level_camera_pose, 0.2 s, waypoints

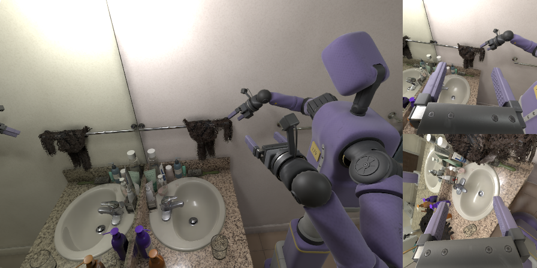R 142 571 949, -67 71 23, 69 48 53, 68. L 138 329 440, -24 7 97, 97 7 24, 68. Camera 1923, -3 57 82, 100 5 0
R536643487433571523569548553068 L535582360476507597597507524068

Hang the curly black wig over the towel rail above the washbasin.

R535643486432570522569550553068 L534582360
